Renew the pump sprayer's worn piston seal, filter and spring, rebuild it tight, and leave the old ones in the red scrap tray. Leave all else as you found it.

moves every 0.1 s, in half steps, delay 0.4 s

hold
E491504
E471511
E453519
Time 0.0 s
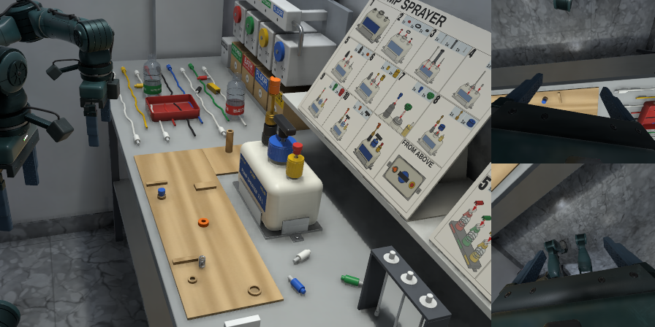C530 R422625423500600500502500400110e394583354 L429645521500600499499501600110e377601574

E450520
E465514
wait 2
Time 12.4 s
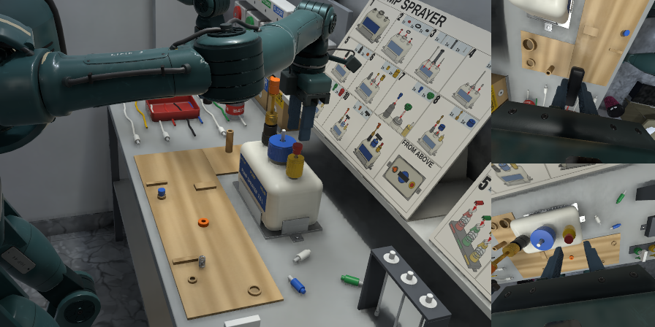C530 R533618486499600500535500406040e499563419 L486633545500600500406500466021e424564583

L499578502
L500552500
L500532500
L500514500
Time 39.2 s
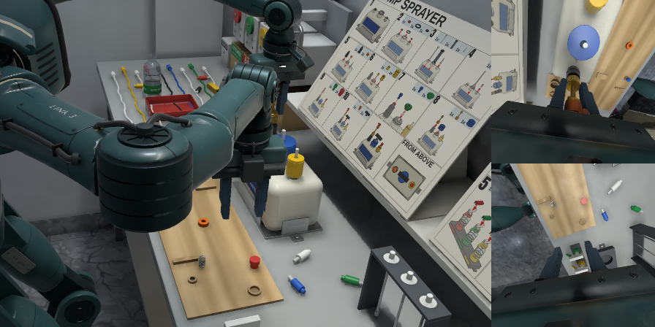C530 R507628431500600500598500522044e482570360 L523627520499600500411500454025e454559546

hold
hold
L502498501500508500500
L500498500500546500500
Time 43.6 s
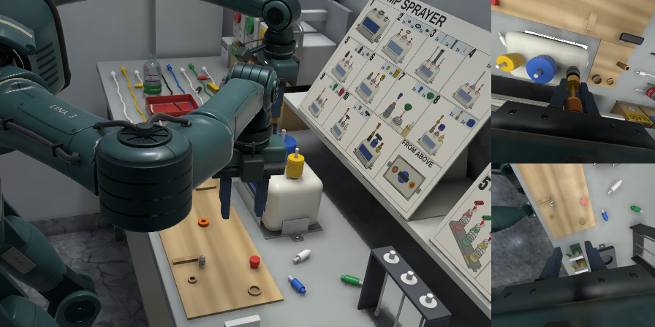C530 R507628431500600500598500522044e482570360 L523627520501600500468500595025e454562548

L500500500501386498500
L500498500501388498500
L500498500501396498500e500488494
L500496500500434500500
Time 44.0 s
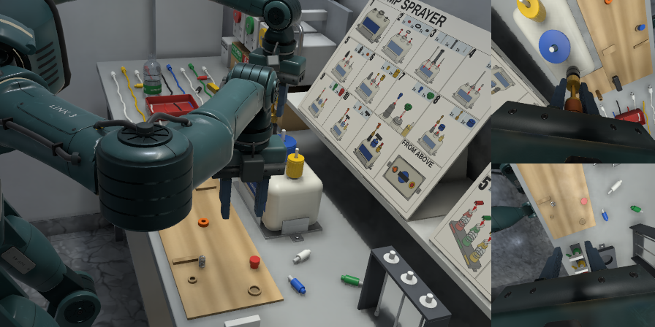C530 R507628431500600500598500522044e482569360 L523627520500600500405500530025e454560547

L502492501500474500500
hold
L500498500
hold
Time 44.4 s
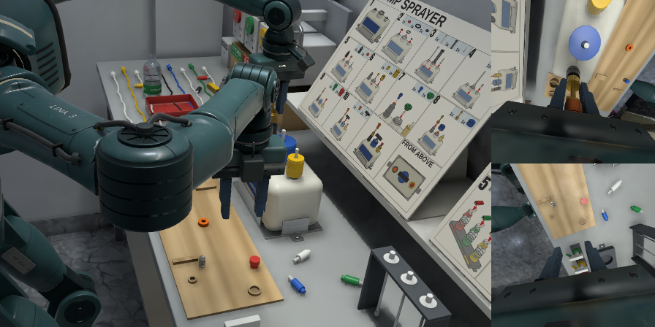C530 R507628431500600500598500522044e482570360 L523626520500600501411500455025e454558546

hold
R510494525500502500500 L500480500
R524486551500506500500 L496462501
R537480579500510500500e551484571 L480452508500504500500
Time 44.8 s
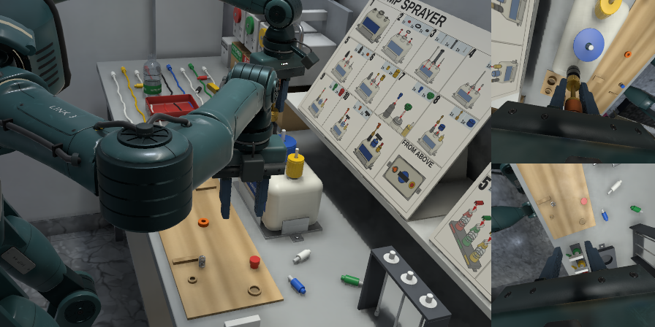C530 R507628431500600500598500522044e482570360 L523626520500600500413500450025e454558546

R546478595500514500500e555476594 L459458513500510500500
R549480607500514500500e553482606 L430484524500516500500
R551482608501514498500 L404518531499522502500
R550486609501514498500 L392540535499524502500
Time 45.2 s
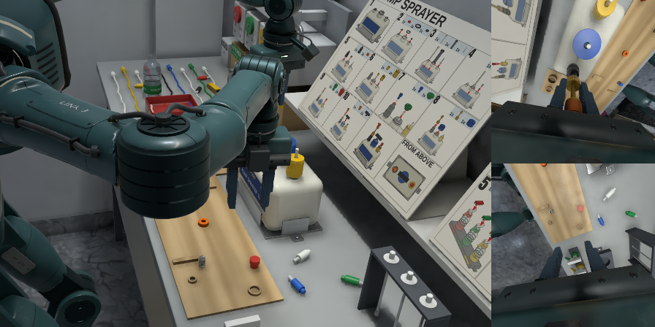C530 R511626438500600500598500519044e486569365 L522620520500600501413500450025e453556546

R551492608501514498500 L390554535499524502500e435498579
R551502608501514498500 L394560534499524502500
R548516602501514498500 L397564533499524502500
R537540579501510498500 L399570532499522502500
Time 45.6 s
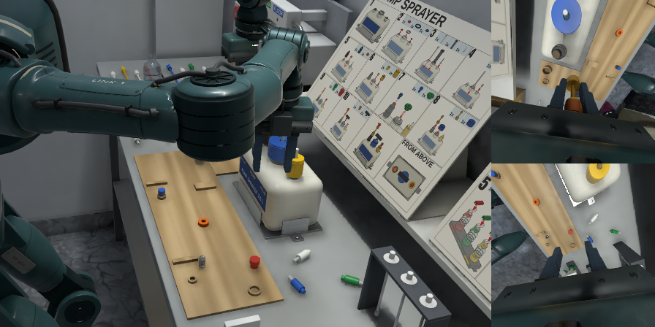C530 R520623458499600500600501510044e496565386 L509618524501600501408501460025e444549560

R525560549501506498500 L402576531499522502500
R513566522 L405580527499520502500
R505558504 L410582525500520500500e448556543
R501534498 L419590524502518501500e452576540
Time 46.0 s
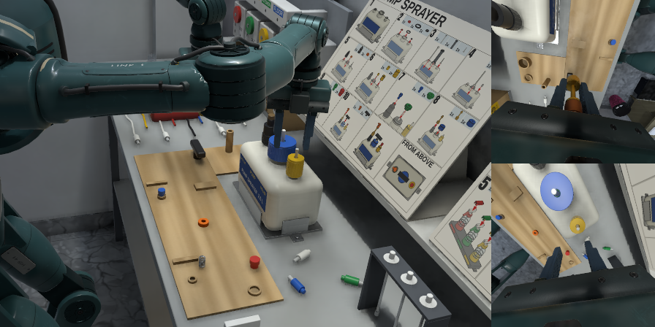C530 R531624483500600500600500498044e500566412 L483632532501600500402501480025e430550575

L433596521500516500500e457580531
L459586513e475570516
L483570505
L497548501502500501500
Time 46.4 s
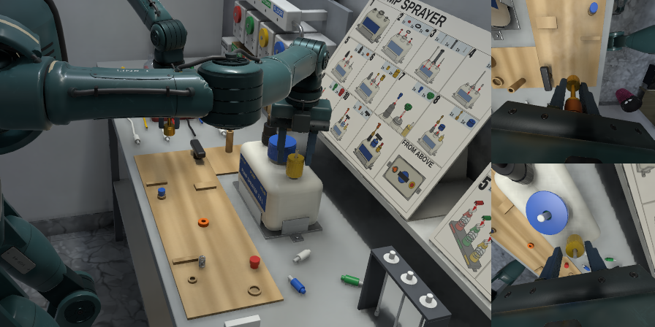C530 R533636487500600500600500496044e500573421 L463650537501600500400501495025e418559586

L500530500
hold
L500502500
L500502500
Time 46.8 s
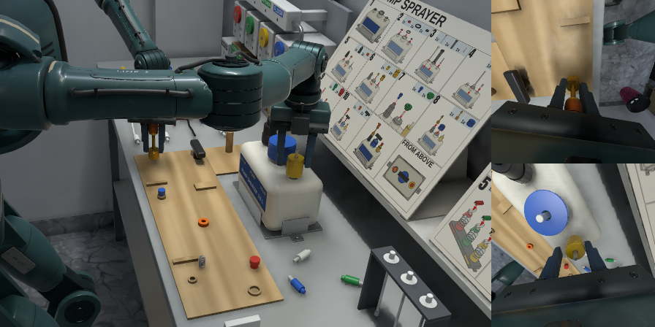C530 R533637488500600500600500497044e500573421 L455667540500600500400500500025e412574590

hold
R502502501
R504502501
R506500502500500500479 L500502500500500500521
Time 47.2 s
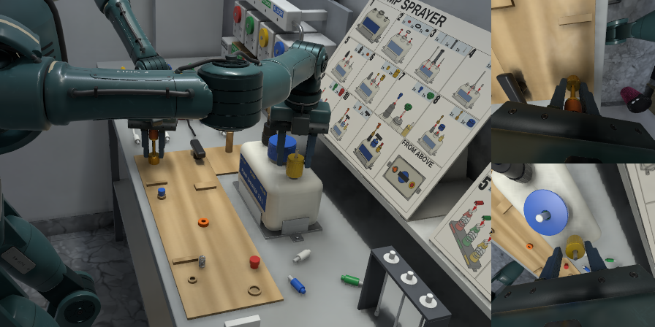C530 R533637488500600500600500497044e500573420 L455669540500600501400500500025e414576589

hold
R502500501
hold
R500500500500492500500 L500496500
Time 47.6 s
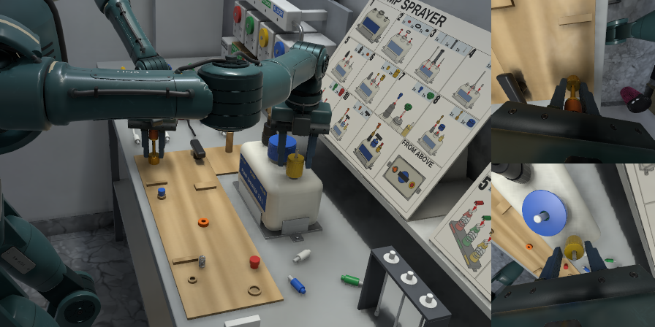C530 R534637488500600500600500496043e500574421 L455669540500600501400500500026e414576589

R500500500500452500500 L500472500
R500500500499408502500 L500444500498506499524
R500500500499386502500 L502426501500528500500
R500500500499382502500 L504424501499554502500
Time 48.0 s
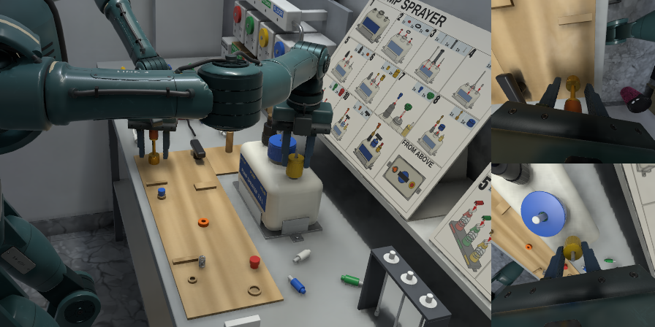C530 R534637488500600500600500496032e500574421 L455669540500600501400500500046e414576589

R500500500499382502500 L507434505499576502500e489460500
R498500499499382502500 L507448505499592502500e489466502
R498500499499382502500 L506460506501602503500e494476500
R498500499499382502500 L509466505499606502500e494482500
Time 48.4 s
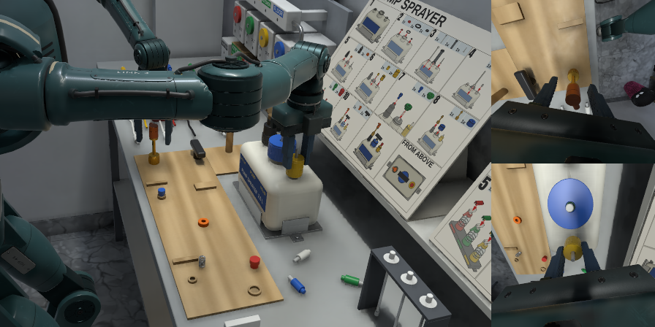C530 R534637488500600500587500550031e500574421 L456659540501600500400501509058e410571590

R498500499499382502500 L509470505499606502500e496484499
R499500497497382501500 L508474507499608502500e496484499
R499500497497382501500 L508476507500608500500
R499500497497382501500 L507478505500608500500
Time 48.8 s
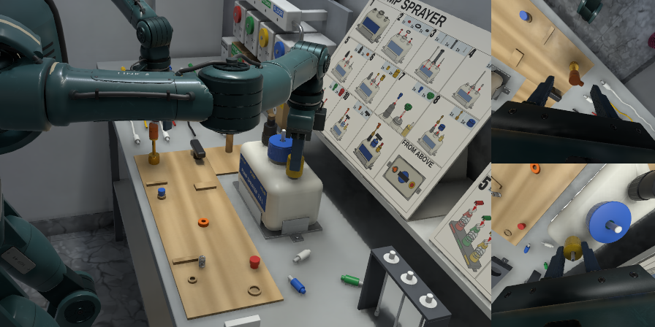C530 R534637488501600501507499600031e500575421 L457646541500600500433500574070e408564591

R499500497497382501500 L507480505500608500500
R499500497497382501500 L509482505501610503500e500492500
R499500497497382501500 L509484505501610503500e503492499
R499500496497382501500 L509484505499610502500e503492497
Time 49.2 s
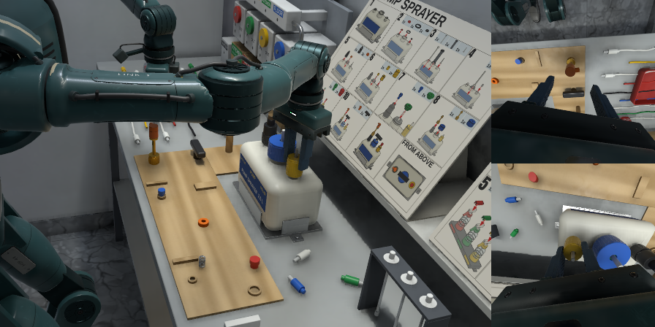C530 R534637488500600501428500569031e500575421 L459641542501600499506501600070e406561591

R499500496497382501500 L507486505499608502500e497496501
R501500496498384499500 L509486505500610500500e501494498
R501500496498384499500 L509488505500610500500
R501500496498382499500 L509488505500610500500
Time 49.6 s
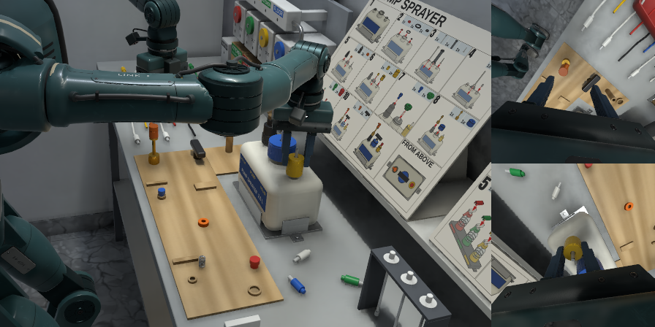C530 R534636488500600501400500500031e500575421 L461637544500600500570500572070e406560591

R501500496498382499500 L508488507499610502500
R501500498498382499500 L509490505499610502500e503496499
R501500498498382499500 L509490505500610500500e503494497
R503500499498382499500 L509490505500608500500e500498500
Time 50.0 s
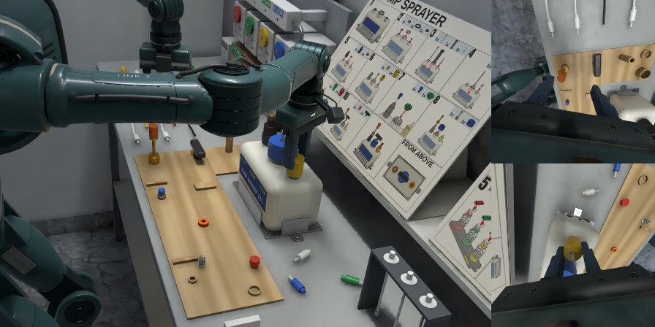C530 R534636488500600501435501424031e500576421 L462634545500600500600500499070e406559590

R503500499498382499500 L508492507500606500500
R503500499500390500500 L507494505499602502500
R501500498500432500500 L505494504499584502500e500498500
R501500498498476499513 L503496503500560500500
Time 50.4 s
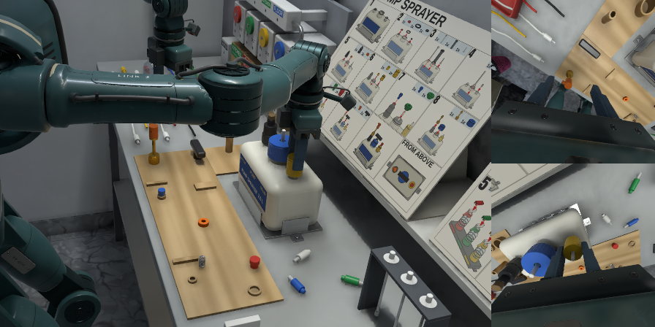C530 R534636488500600501528501404031e500576421 L464632546500600500560500420070e406559590

R500500500498496499500 L504498501500532500500
R499500502
hold
R500500500500508500500
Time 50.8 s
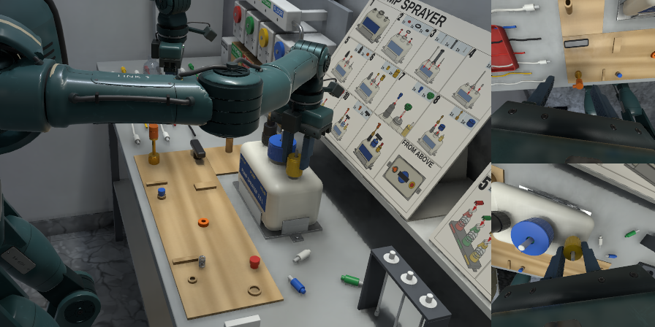C530 R534636488500600500579500439032e500576421 L466630547500600500497500400070e407560590

R500500500500546500500
R500500500500588500500
R500500500501610498500
R500500500501612498500
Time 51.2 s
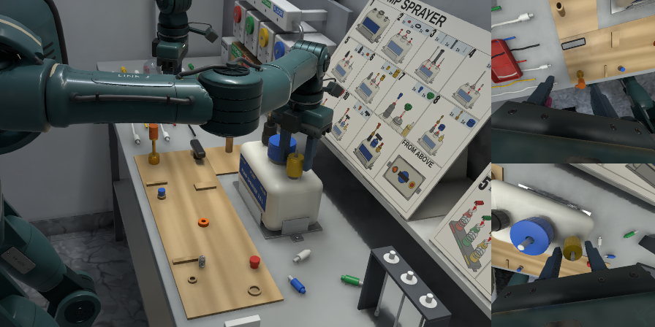C530 R534636488500600500579500439044e500576421 L466630547499600500488500401070e407560590

R500500500500612500500
R500500500500614500500
R500500500501614498500
R500500500501612498500e501492498
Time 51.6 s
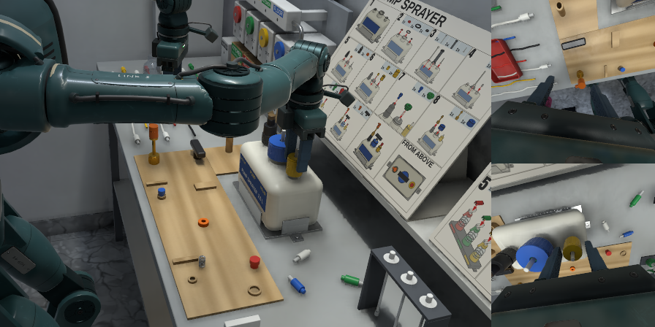C530 R534636488500600500536500407044e500576421 L466630547499600500488500401070e407560590

R500500500500612500500
R500500500500614500500
R500500500501614498500
R500500500501612498500
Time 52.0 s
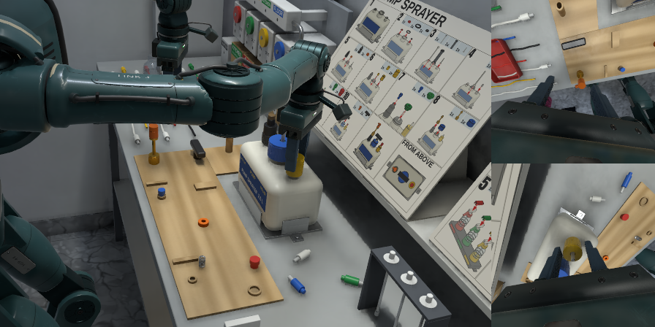C530 R534636488500600500446500416044e500576421 L466630547499600500488500401070e407560590

R500500500500612500500
R500500500500614500500
R500500500500614500500
R500500500499614497500
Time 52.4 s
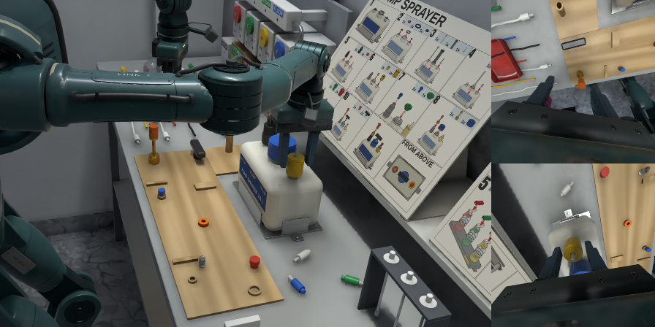C530 R534636488500600500401500484044e500575421 L466630547499600500488500401070e407560590

R500500500499614497500
R499500502500612500500
R500500500500612500500
R500500500500612500500
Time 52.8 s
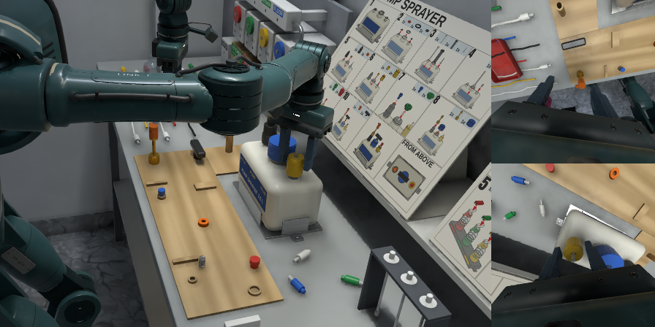C530 R534636488500600500422500563044e500575421 L466630547500600500488500401070e407560590

R500500500501614498500
R500500500501606498479e502490501
R500500500500566500500
R500498500500524500500
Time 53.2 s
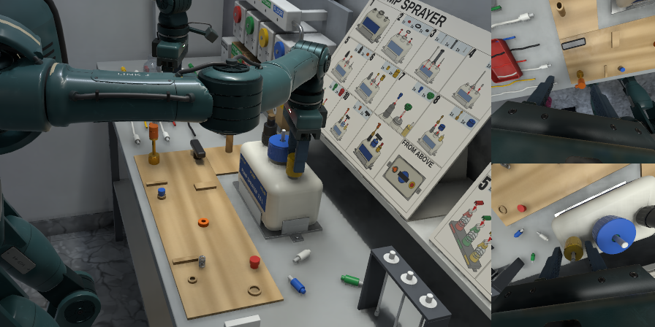C530 R534636488500600500494500600044e500575421 L466630547499600500488500401070e407560590

hold
hold
hold
R500500500499454502500
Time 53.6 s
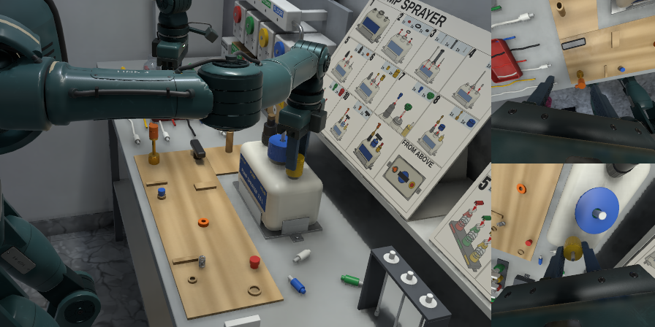C530 R534636488500600500553500585032e500574421 L466630547500600500488500401070e407560590

R500500500499406502500
R499500497500388500500
R499500497500388500500
R499500497497386501500
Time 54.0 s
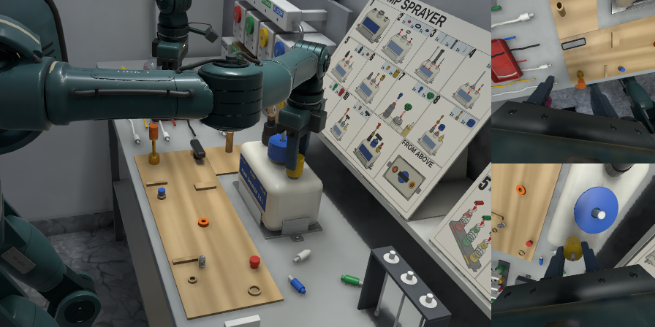C530 R534636488500600500550500587032e500574421 L466630547499600500488500401070e407560590

R499500497499386502500
R499500497499388502500
R499500497497388501500
R499500497499386502500
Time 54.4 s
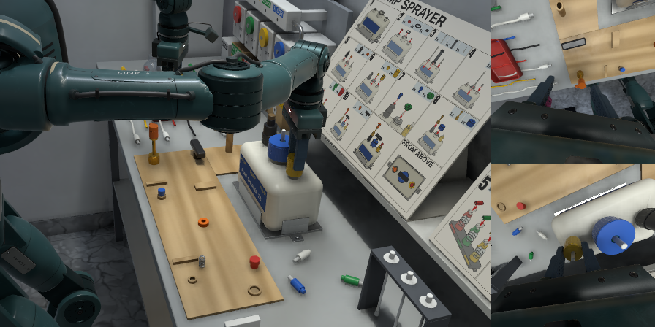C530 R534636488500600501471500596032e500574421 L466630548499600500488500401070e407560590

R499500497499386502500
R499500497499386502500
R499500497499386502500
R501500498499388502500
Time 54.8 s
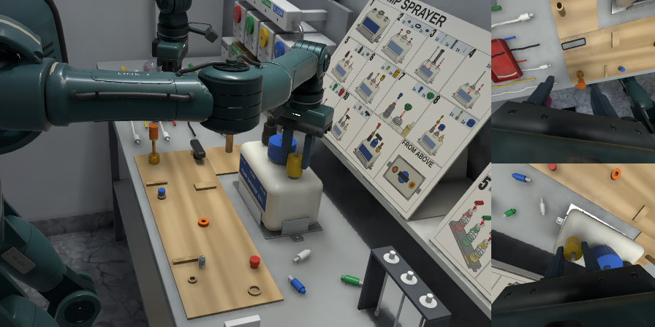C530 R534636488500600500409500542032e500575421 L466630547499600500488500401070e407560590

R501500498499388502500
R501500498497386501500
R501500498497386501500
R501500498497388501500
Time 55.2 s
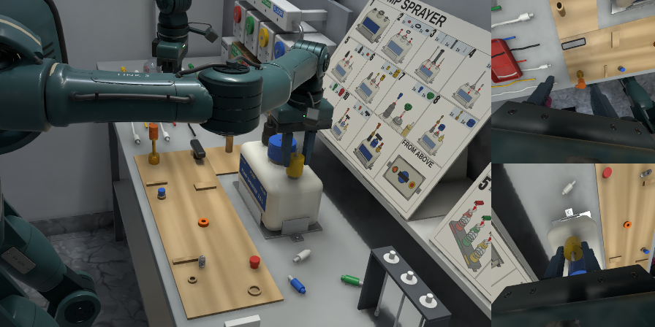C530 R534636488500600501408501460032e500575421 L466630547499600500488500401070e407560590

R501500498497388501500
R501500498497386501500
R501500498497386501500
R501500498497386501500
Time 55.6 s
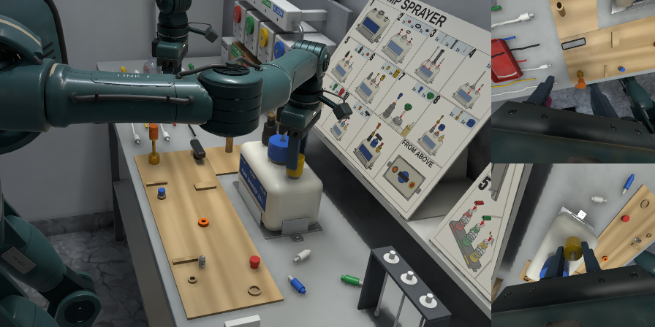C530 R534636488500600501468501405032e500576421 L466630547500600500488500401070e407560590

R501500498497394501500
R501500498500434500500
R501500498500476500512
L500500500
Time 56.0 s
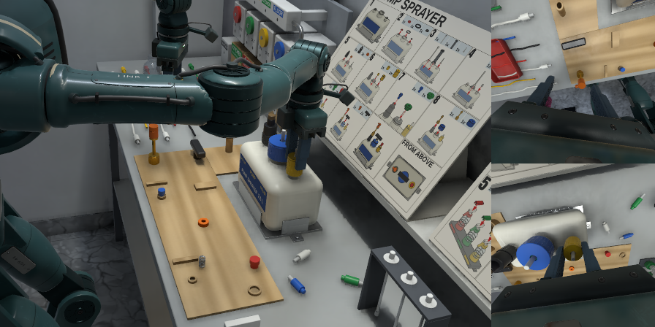C530 R534636488500600501549501413032e500576421 L466630547500600500488500401070e407560590

hold
hold
R499500502500508500500
R499500502500546500500
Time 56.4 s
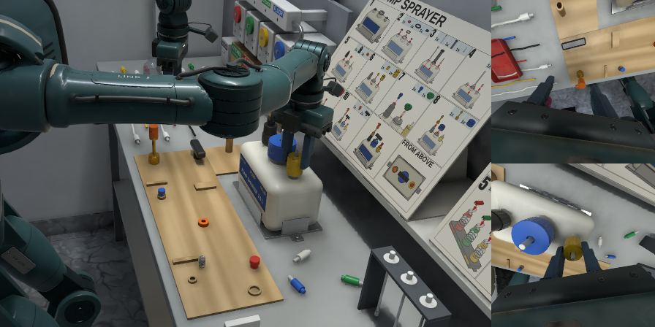C530 R534636488500600500579500439037e500576421 L466630547499600500488500401070e407560590

R499500502500588500500
R500500500498608499500
R500500500498612499500
R500500500501614498500e502492501
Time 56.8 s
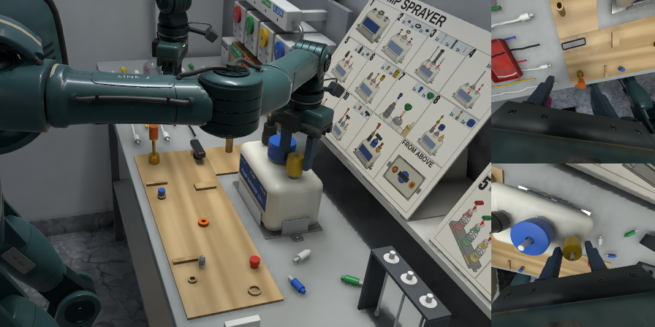C530 R534636488500600500575500434044e500576421 L466630547499600500488500401070e407560590

R500500500501614498500
R500500500501614498500
R500500500500612500500
R500500500500612500500
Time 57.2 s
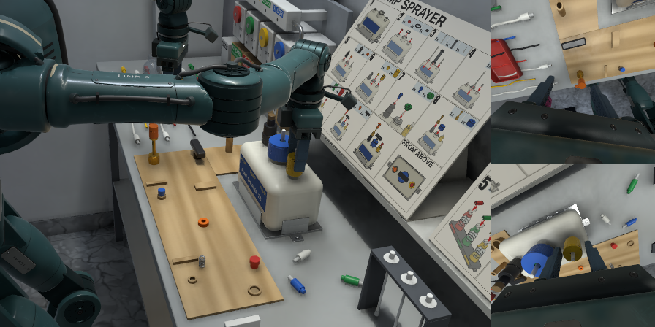C530 R534636488500600500506500400044e500576421 L466630548499600500488500401070e407560590

R500500500501614498500
R500500500501614498500
R500500500500612500500
R500500500500612500500
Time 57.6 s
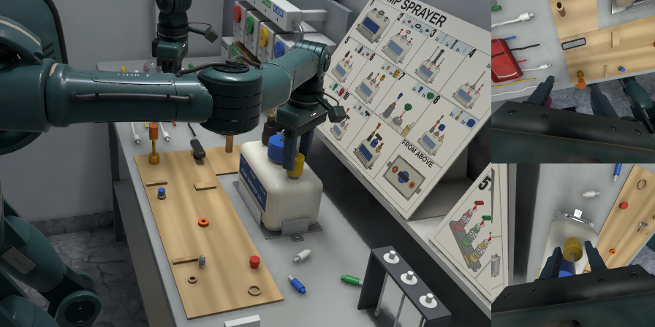C530 R534636488500600500430500429044e500575421 L466630547499600500488500401070e407560590

R500500500501614498500
R500500500499614497500
R500500500500614500500
R500500500500612500500
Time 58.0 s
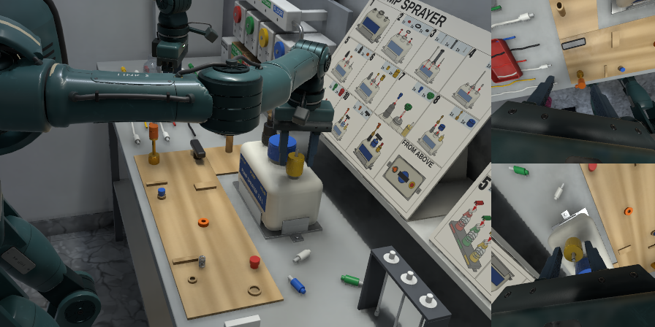C530 R534636488500600500400500504044e500575421 L466630547500600500488500401070e407560590

R500500500500612500500
R500500500500612500500
R500500500501614498500e502490501
R500500500499614497500
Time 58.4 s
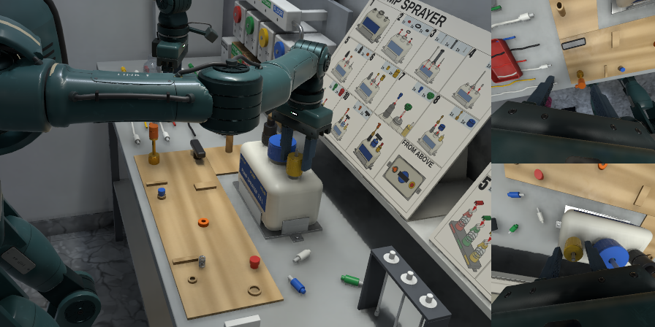C530 R534636488500600500437500578044e500575421 L466630548499600500488500401070e407560590

R500498500498606499479
R500500500500566500500
R500500500500524500500
hold
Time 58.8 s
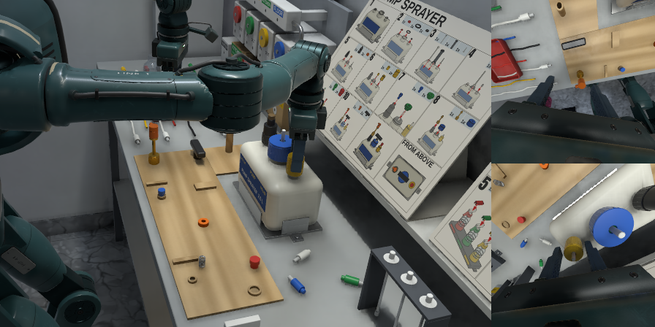C530 R534636488500600500515500599044e500574421 L466630547500600500488500401070e407560590

R498500499500492500500
R498500499500454500500
R498500499499412502500
R498500499499390502500
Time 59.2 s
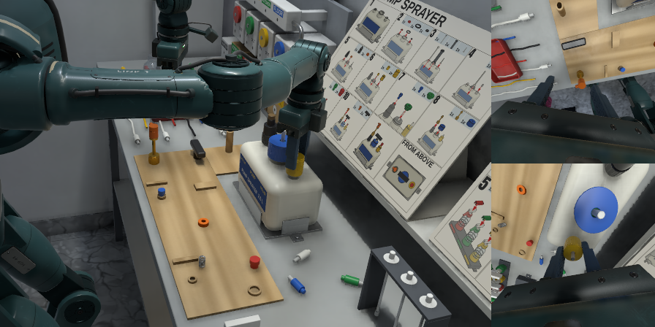C530 R534636488500600500553500585032e500574421 L466630548499600500488500401070e407560590

R498500499499386502500
R499500497499386502500
R499500497499386502500
R499500497499386502500
